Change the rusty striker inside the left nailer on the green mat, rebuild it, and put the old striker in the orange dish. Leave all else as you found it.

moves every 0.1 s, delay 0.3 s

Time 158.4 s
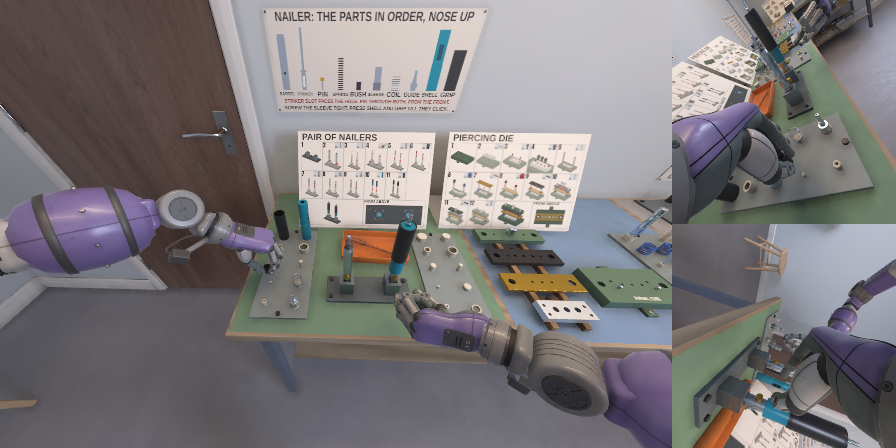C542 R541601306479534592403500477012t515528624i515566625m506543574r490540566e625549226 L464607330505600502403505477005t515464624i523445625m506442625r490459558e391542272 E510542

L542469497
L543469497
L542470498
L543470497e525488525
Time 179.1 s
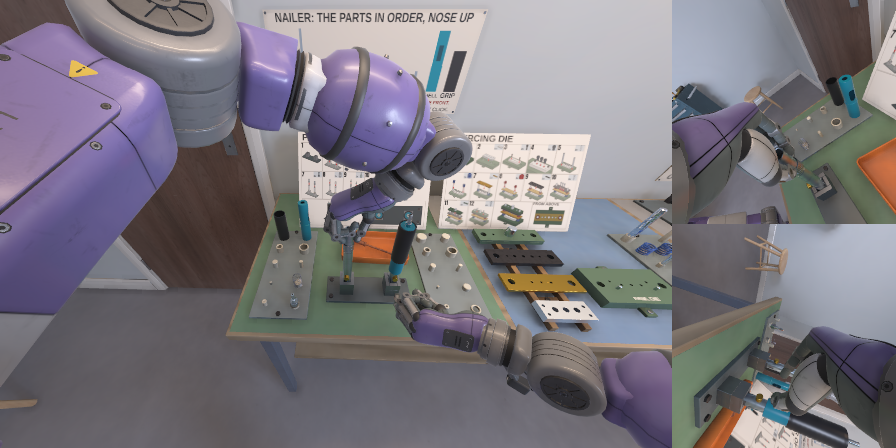C542 R541602306479534592403500477012t515528624i515566625m506543574r490540566e625549226 L511578327498600501600502493013t515469625i524442626m506441625r490460566e473506302 E510542

L500500500500505500500i499506498m500504498r500500497
L500500500500524500500t501492498r500500497
L500499500499544500500r500500497e483483497
L499499500499554501500m500504499r500500497
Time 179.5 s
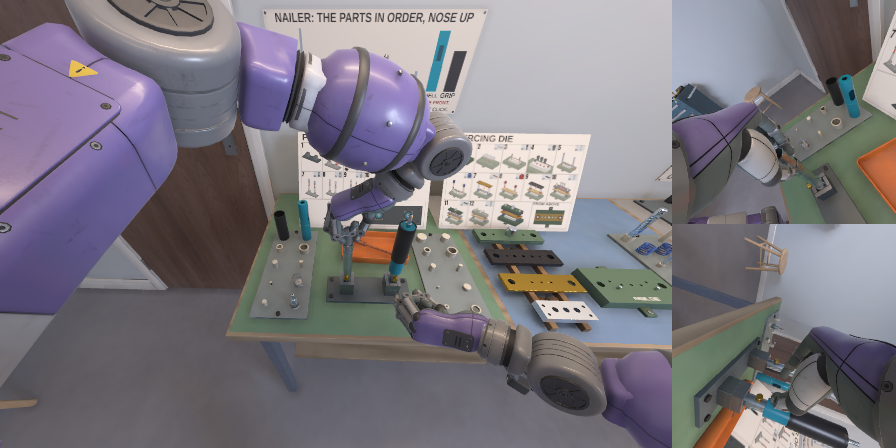C542 R541602306479534592403500477012t515528624i515566625m506543574r490540566e625549226 L511578327498600501600502493011t515466624i524441626m506439625r490460564e472506302 E510542

L499500500499556501500t500490497m500504499r500500497e465491500
L500500500499557501500t499489497m500505499
L500499500499554500500t499487496i498507498m500505498r500499497
L500499500499556500500
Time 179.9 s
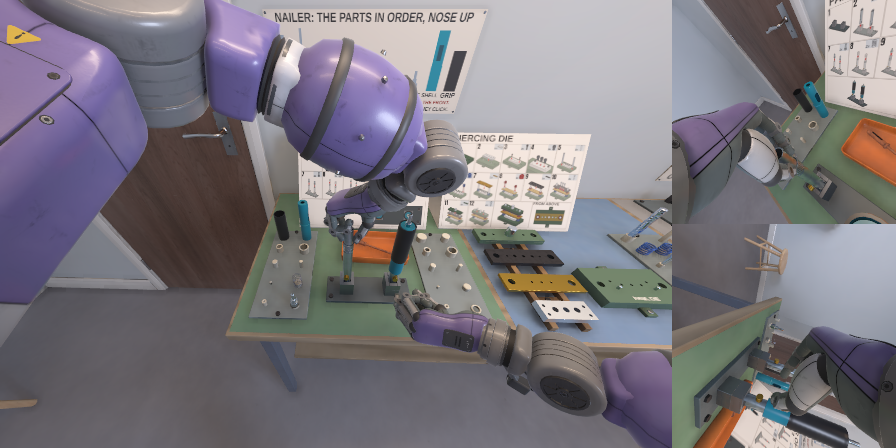C542 R541602306479534592403500477012t515528624i515566625m506543574r490540566e625549226 L511578327498600501576502435011t516467624i524442625m506440625r490460560e462500301 E510542

L499500500499555500500
L499500500499555500500r500499499e447505491
L499500500498554500500
L499500501498550500500
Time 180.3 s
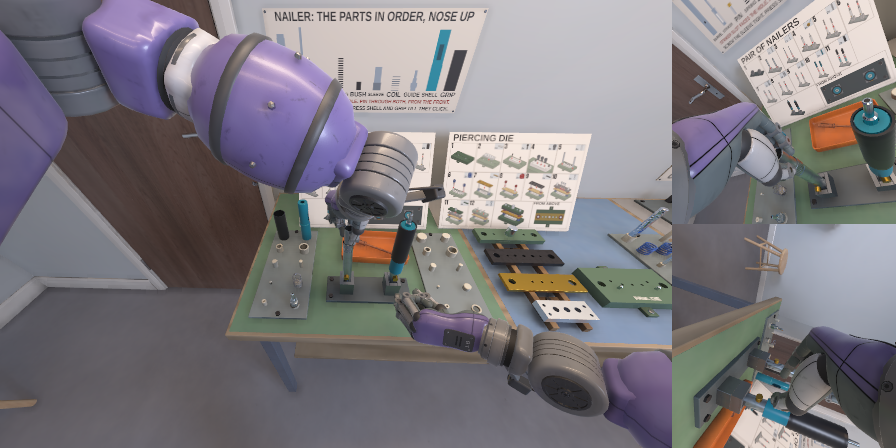C542 R541601306479534591403500477012t515528624i515566625m506543574r490540566e625549226 L512578326498600501506501400010t516466624i524442626m506440625r490459557e442500300 E510542

L499500501498545500500t499488496r500499500e474505491
L499500501499542500500
L500499502499538499500
L500499502499535499500e489523503
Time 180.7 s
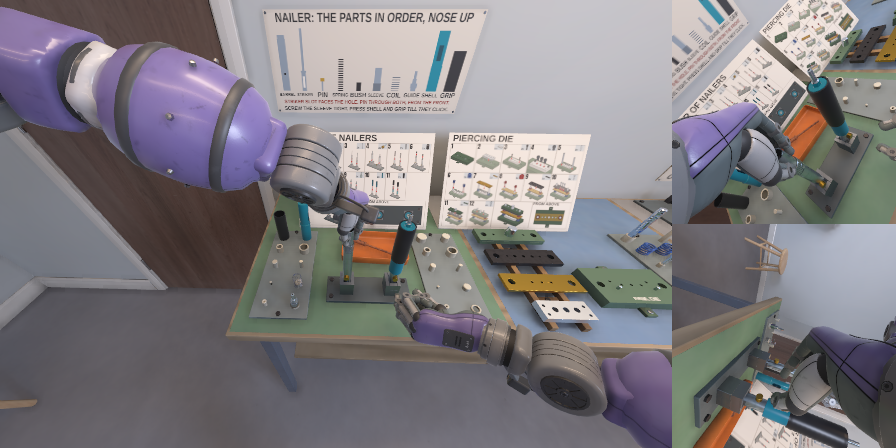C542 R541602306479534591403500477012t515528624i515566625m506543574r490540566e625549226 L511578326497600501437499422010t516466624i524442626m506440625r490458556e426502296 E510542

L501499502499535500500e489541508
Re500500500 L500500501499540500500e494553511
L500500501498544500500e505550512
L499500501498548501500
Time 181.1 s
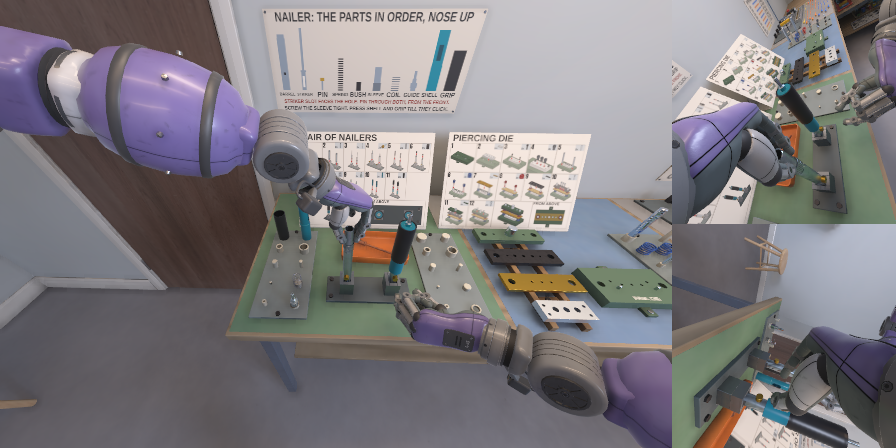C542 R541601306479534592403500477012t515528624i515566625m506543574r490540566e625549226 L511578326498600502406498466010t515466624i524442626m506440625r490457556e421511297 E510542

L500500500499553501500
L501500500499556501500
L501499500499557501500e551507515
L501499500499557501500e557499513
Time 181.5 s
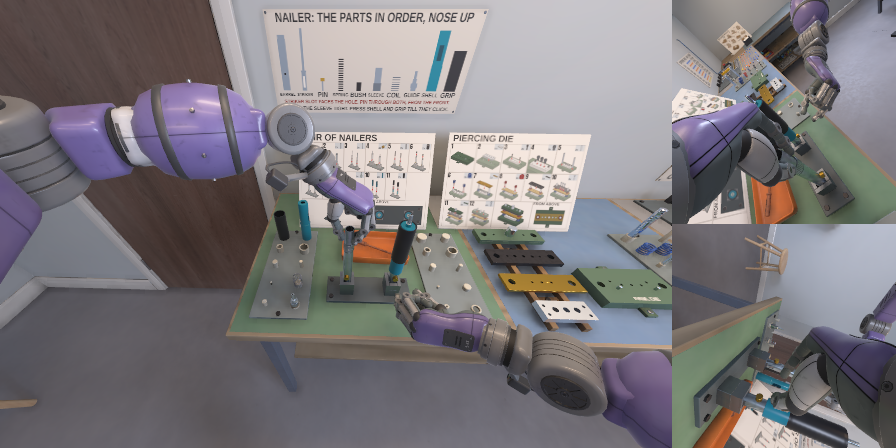C542 R541602306479534592403500477012t515528624i515566625m506543574r490540566e625549226 L511578327498600501405497530010t515466624i524442626m506440625r490457556e428527302 E510542

L501499500499557502500e557494507
L501499500500556502500
L500499500500556502500e553492501
L500499500500557502500e547483497
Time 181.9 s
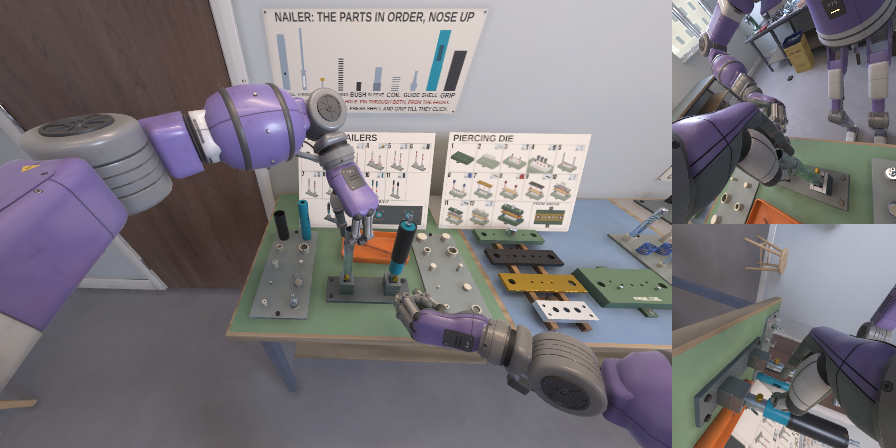C542 R541602306479534592403500477012t515528624i515566625m506543574r490540566e625549226 L511578327499600501456499590010t515466624i524442626m506440625r490457556e449529307 E510542

L500499500500555502500e538477494
L500499501501538502500
L499499501501517502500
L499499501t498488497
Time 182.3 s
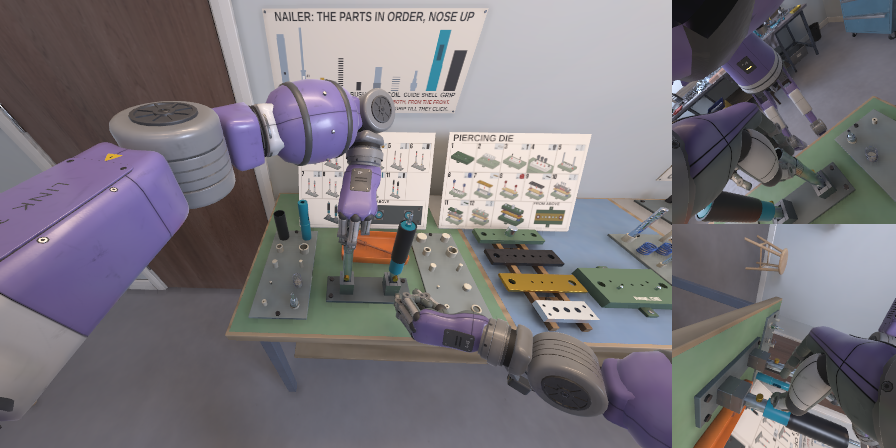C542 R541601306479534592403500477012t515528624i515566625m506543574r490540566e625549226 L512578326500600500534500594010t515466624i524442626m506440625r490457556e468523306 E510542

hold
L500499501501500501500
hold
L500499500t500493498i500504499m500504499
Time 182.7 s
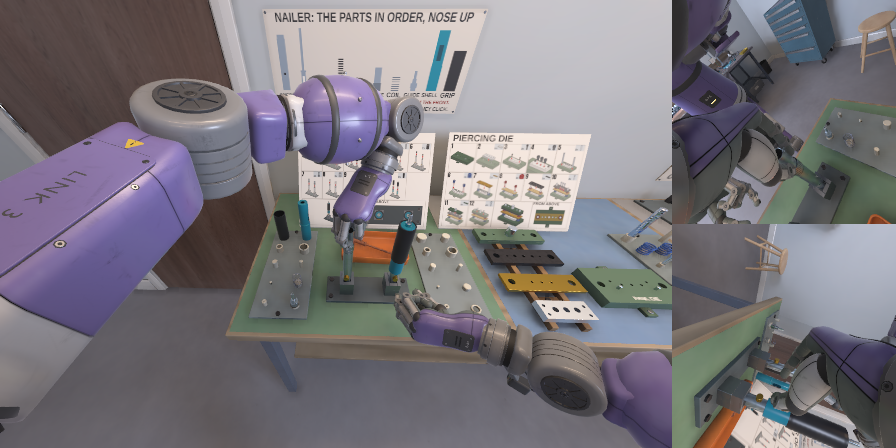C542 R541602306479534592403500477012t515528624i515566625m506543574r490540566e625549226 L511578326499600500556501583010t515466624i524442626m506440625r490457556e470522306 E510542

L500500500t500499500i500501500m500501500
Lt500501500i500499500m500499500
L500501500t500502500i499498500m500499500
L500501500500492500500t500502500i499498500m500498500e498498500
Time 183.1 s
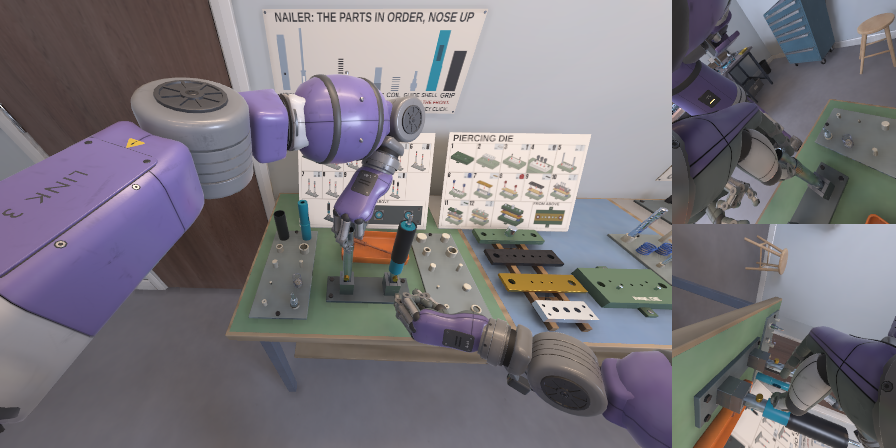C542 R541602306479534592403500477012t515528624i515566625m506543574r490540566e625549226 L511578327498600501556500583012t514468625i524441626m506439625r490457556e470522306 E510542

L500501500501471499500t500502500i500497500m500497500
L500500500502453499500t500504500i500494500m500495500r500501503
L499500500501446499500i500496500m500497500r500501505e462501504
L499500500500444499500t501502500m500499500r500501505
L500500500500443499500r500501506e448496498
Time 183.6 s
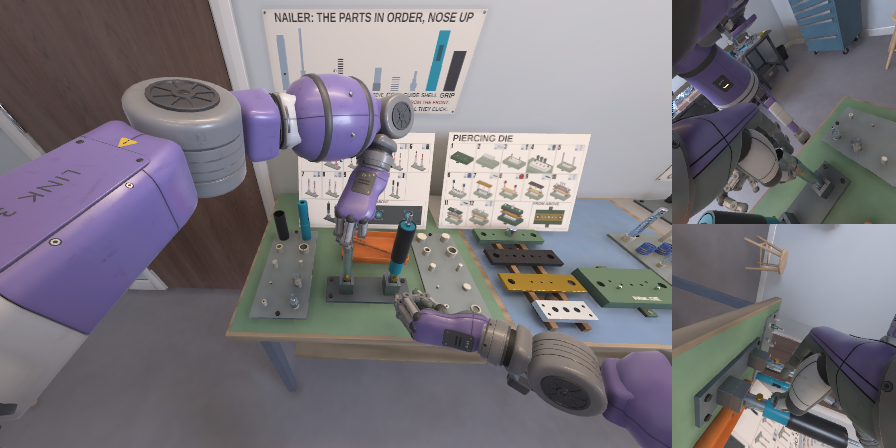C542 R541602306479534591403500477012t515528624i515566625m506543574r490540566e625549226 L511578327498600502523498597019t514470625i524437626m506436625r490457557e465523307 E510542

L500499500501444499500r500501505
L499499500501444499500i500500499r500501504e444490489
L499500500501443498500
Re500500500 L500500500501444498500e454481483
